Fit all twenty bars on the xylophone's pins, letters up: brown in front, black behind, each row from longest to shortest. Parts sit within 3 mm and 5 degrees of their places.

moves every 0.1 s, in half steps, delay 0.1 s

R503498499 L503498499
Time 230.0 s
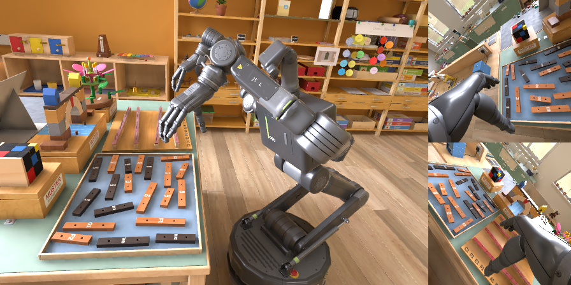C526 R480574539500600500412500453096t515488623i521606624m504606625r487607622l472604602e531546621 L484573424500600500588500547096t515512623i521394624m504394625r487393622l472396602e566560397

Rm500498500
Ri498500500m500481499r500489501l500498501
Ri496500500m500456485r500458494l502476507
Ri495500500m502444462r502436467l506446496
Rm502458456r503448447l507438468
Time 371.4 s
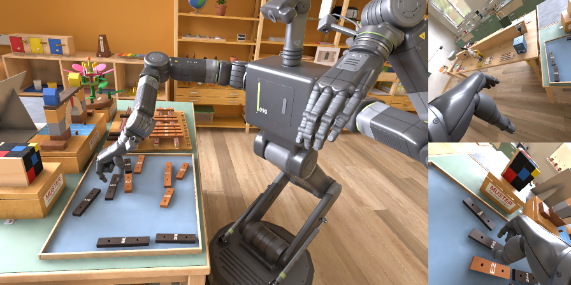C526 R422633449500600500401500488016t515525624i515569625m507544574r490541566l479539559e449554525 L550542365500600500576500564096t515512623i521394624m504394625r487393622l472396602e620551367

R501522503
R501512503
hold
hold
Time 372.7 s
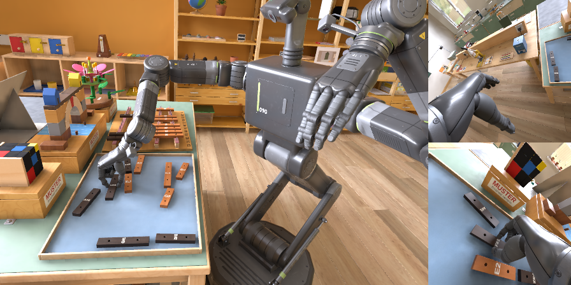C526 R422637449500600500401500488010t515529624i515564625m507544573r490541565l479539558e449556525 L550542365500600500576500564096t515512623i521394624m504394625r487393622l472396602e620551367

R500458504499502502500t500507499m500500497r500500497l500500498e500476509
R499434515499504502500m500500497r500500497l500501498e500462518
R497418534500512500500e501454531
R492414558501524498500
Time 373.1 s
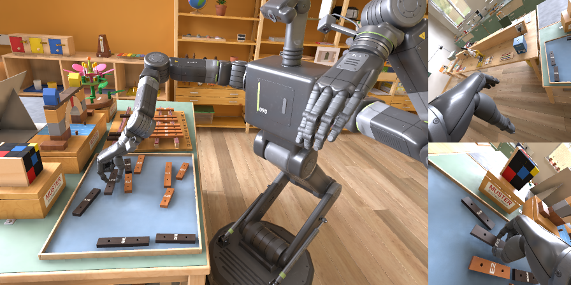C526 R422628450499600499400499490010t515530624i516565625m507544569r490541561l478540555e449549529 L550542365500600500576500564096t515512623i521394624m504394625r487393622l472396602e620551367

R490428582501532498500
R487450596500538500500
R486474602502540501500
R486488602502542501500e507496559
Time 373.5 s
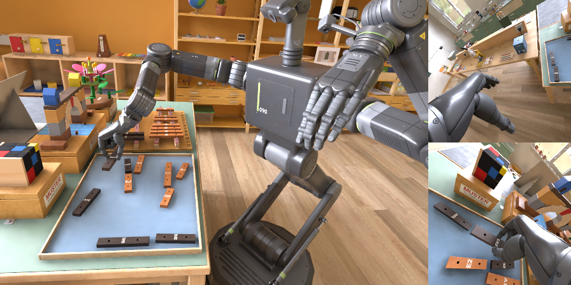C526 R420616466500600499401500513009t515530624i516565625m507544568r490541560l478540555e449545542 L550542365500600500576500564096t515512623i521394624m504394625r487393622l472396602e620551367

R486496602502542501500e509500560
R486500604500542500500e511502556
R486500602501542498500
R486496602501542498500
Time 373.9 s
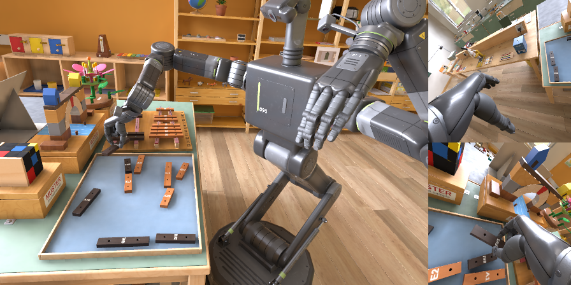C526 R417615487499600499409500540009t515530624i516565625m507544568r490541560l478540555e452546554 L550542365500600500576500564096t515512623i521394624m504394625r487393622l472396602e620551367

R488498603500542500500
R486498602502540501500
R488498603502540501500t501506499m500500499r500501499
R487498600502542501500e520506550
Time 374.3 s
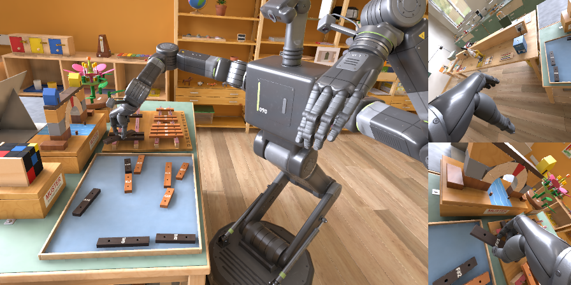C526 R414615507500600500424500564009t515530624i516565625m507544568r490541560l478540555e456548566 L550542365500600500576500564096t515512623i521394624m504394625r487393622l472396602e620551367

R487498600500542500500e522504546
R487496600500542500500
R487496600500540500500
R488498603502540501500
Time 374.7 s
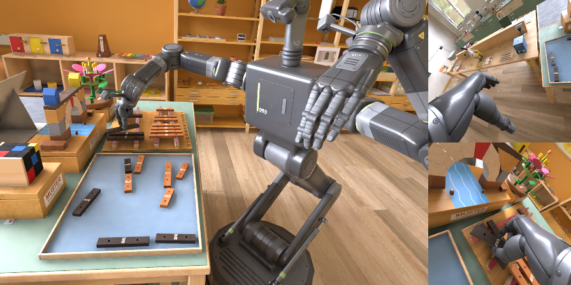C526 R411615527500600500445500584010t515529625i516564625m507544567r490542560l478540555e461550576 L550542365500600500577500564096t515512623i521394624m504394625r487393622l472396602e620552367

R487502600502540501500
R487506600500542500500
R489518592501538498500
R491528573500530500500
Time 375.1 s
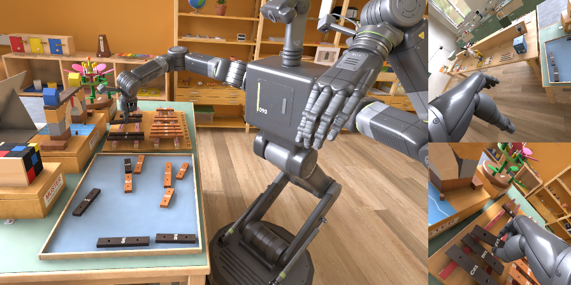C526 R408616547500600500471500596010t515529625i516564625m507544567r490542560l478540555e465553583 L550542365500600500576500564096t515512623i521394624m504394625r487393622l472396602e620552367

R495532548502520501500
R499528524502510501500
R501518507
hold
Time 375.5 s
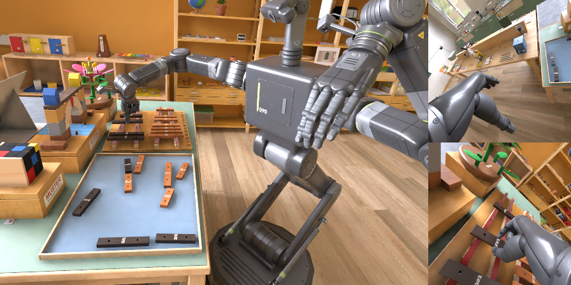C526 R407623556500600500483500599010t515529625i516564625m507544567r490542560l478540555e466555584 L550542365500600500576500564096t515512623i521394624m504394625r487393622l472396602e620552367

hold
Rt502507499
hold
hold
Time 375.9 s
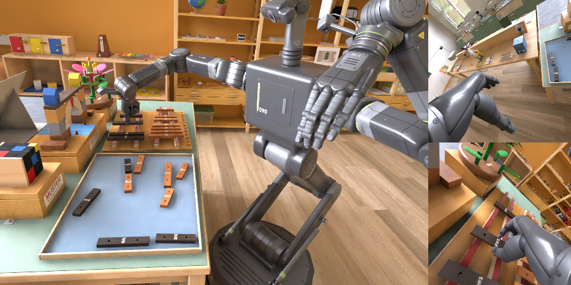C526 R407623556500600500483500599009t516530625i516565625m507544567r490542560l478540555e466555584 L550542365500600500576500564096t515512623i521394624m504394625r487393622l472396602e620552367

hold
R501498498
R502498496
hold
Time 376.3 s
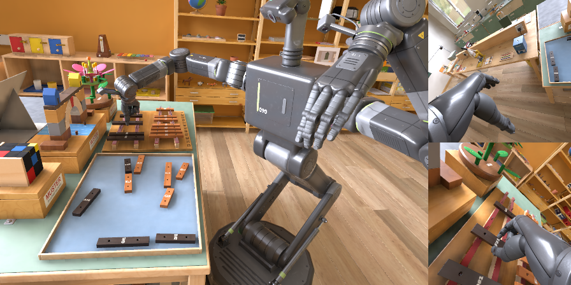C526 R407623556500600500483500598009t517530625i516565626m507544567r490542560l478540555e466554584 L550542365500600500576500564096t515512623i521394624m504394625r487393622l472396602e620552367

hold
hold
R504496497t499506498i500493499
R504496495500498500500
R504498497
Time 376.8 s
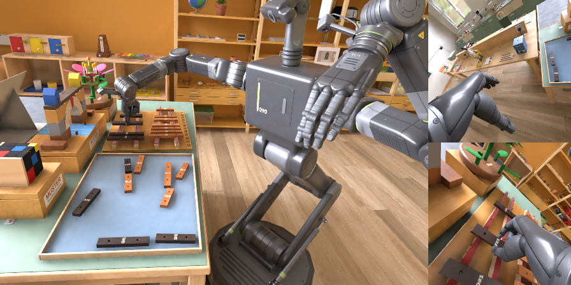C526 R408623555500600500482500598009t516530625i515565626m507544567r490542560l478540555e466554584 L550542365500600500576500564096t515512623i521394624m504394625r487393622l472396602e620552367

R503502499
R502506501
R502508501
R502510501
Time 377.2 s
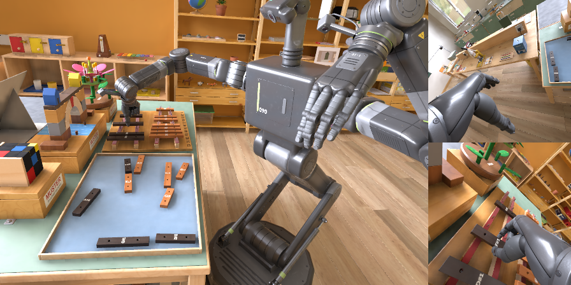C526 R408625555500600500482500598009t515530625i515565626m507544567r490542560l478540555e466555583 L550542365500600500576500564096t515512623i521394624m504394625r487393622l472396602e620552367

R503512499
hold
hold
hold
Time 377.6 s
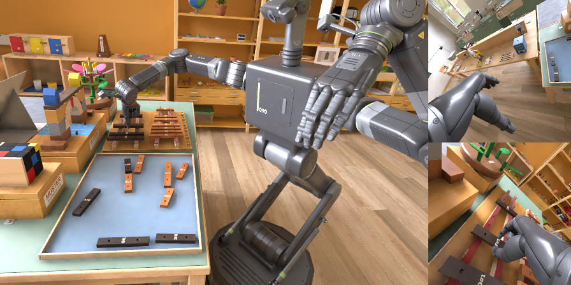C526 R408626555500600500482500598009t515530625i515565626m507544567r490542560l478540555e465555583 L550542365500600500576500564096t515512623i521394624m504394625r487393622l472396602e620552367

R500506500t501505499i501495499e497494496
R500512500t500502500i500498500
Rt500499500i500501500
R503504499t500499500i500501500
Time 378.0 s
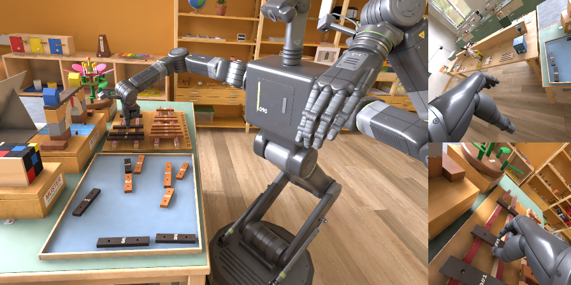C526 R408628555500600500482500598010t515529625i515566626m507544567r490542560l478540555e465554582 L550542365500600500576500564096t515512623i521394624m504394625r487393622l472396602e620551367

Rt500498500i500502500
R503496499t500497500i500502500
R502484501t500496500i500505500m500500501r500500501l500500501
R501470498i500503499m500499503r500500502l500500502
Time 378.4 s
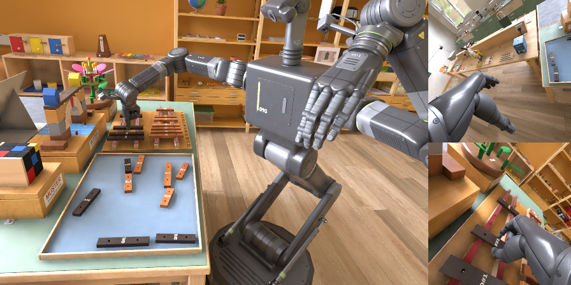C526 R408628555500600500482500598015t515526625i515568626m507544567r490541560l478540555e465554582 L550542365500600500576500564096t515512623i521394624m504394625r487393622l472396602e620551367

R502450483500494500500i500501499m500500505r500500503l501499503
R502438459500488500500m499500505r500500503l501499503
R501442425500478500500i500499500m499500502
R501460396500472500500m500500502r500500502l500500502
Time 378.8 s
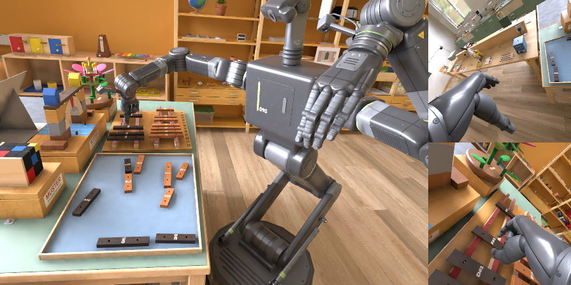C526 R408617548500600500474500597017t515524625i515570626m506543573r490541563l479539558e464553581 L550542365500600500576500564096t515512623i521394624m504394625r487393622l472396602e620551367

R502480381500468500500e463476442
R503494377500466500500r500500502e460478430
R502498377500464500500r500499501e464478427
R502498377500464500500
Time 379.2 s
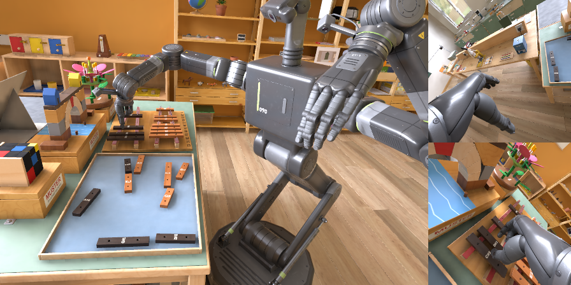C526 R408615523500600501452499588017t515524625i515569626m507543574r490541565l479539559e457548568 L550542365500600500576500564096t515512623i521394624m504394625r487393622l472396602e620552367

R503498379498466499500r500499501
R504498380498466499500
R503498379499466502500e478490416
R503498379499464502500e482486412
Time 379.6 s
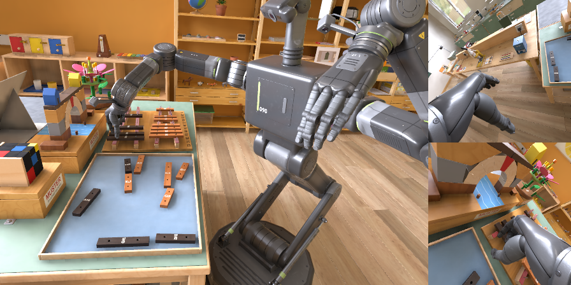C526 R408615499500600500433499574017t515524625i515569626m507543574r490540566l479539559e451546551 L550542365500600500576500564096t515512623i521394624m504394625r487393622l472396602e620551367

R503498379498464499500e487492416
R503498379498464499500e491500413
R503498379498466499500e495502413
R503496379499466502500e500500411
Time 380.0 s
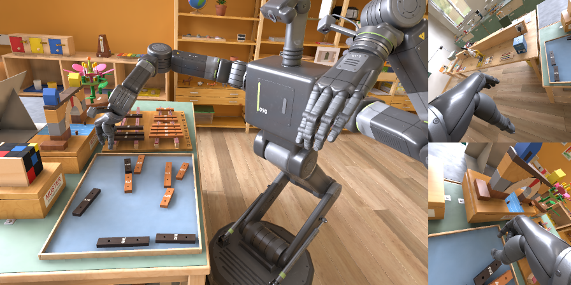C526 R408615474500600500417500556017t515524625i515569626m507543574r490540566l479539559e449545534 L550542365500600500576500564096t515512623i521394624m504394625r487393622l472396602e620551367

R503498379499466502500e505504411
R503498379499464502500e509508411
R503500379498466499500e515510409
R502510381498466499500
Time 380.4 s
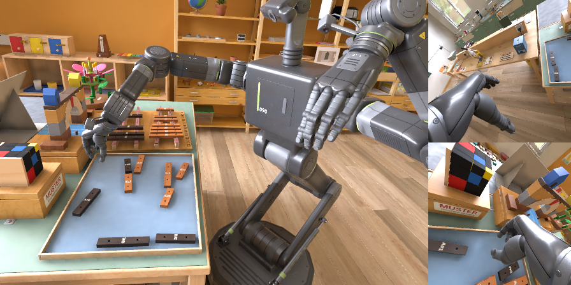C526 R409615450500600501406500534017t515524625i515569626m507543574r490540566l479539559e451547516 L550542365500600500576500564096t515512623i521394624m504394625r487393622l472396602e620551367

R501530387497468501500
R500548402497470501500
R501562429499478502500
R500562458499486502500
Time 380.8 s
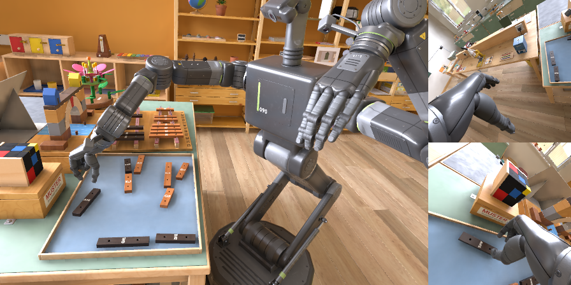C526 R409624429500600500401500515017t515524625i515569626m507543574r490540566l479539559e455554500 L550543365500600500576500564096t515512623i521394624m504394625r487393622l472396602e620551367

R501550485
R499530497
R499514502
hold
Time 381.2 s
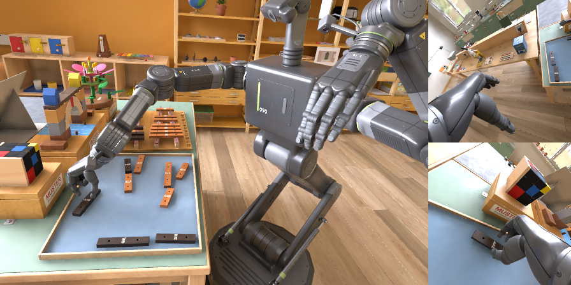C526 R409631427500600500401500512017t515524625i515569626m507543574r490540566l479539559e457560496 L550542365500600500576500564096t515512623i521394624m504394625r487393622l472396602e620551367

hold
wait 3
R499498506
R498498508
hold
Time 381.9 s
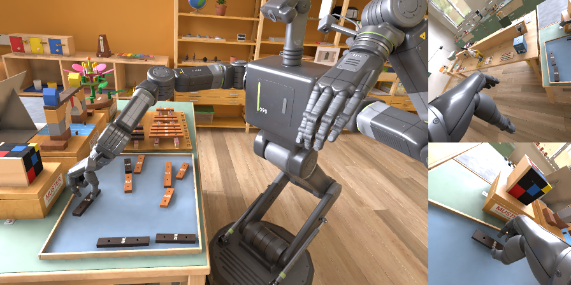C526 R409632427500600500401500512017t515524625i515569626m507543574r490540566l479539559e457560497 L550542365500600500576500564096t515512623i521394624m504394625r487393622l472396602e620551367

hold
hold
R501510503e503502495
R500522504e503508493
